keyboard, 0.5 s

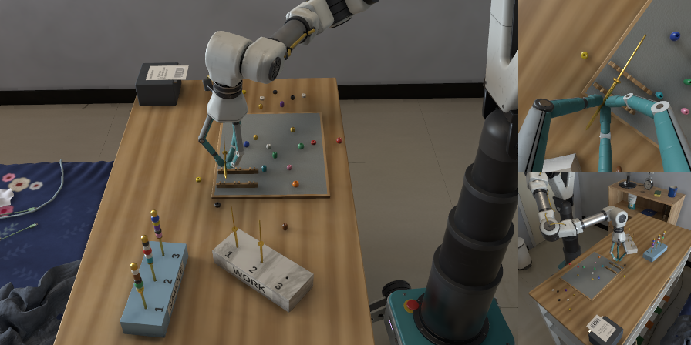R -105 842 992, -9 99 5, 99 8 9, 2, tips 0 -9 200, 5 5 199, -6 5 199. Base. Camera 1729, -2 66 75, 100 4 0

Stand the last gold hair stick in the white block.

> d17 r28 s45 i8 q15 j11 x2
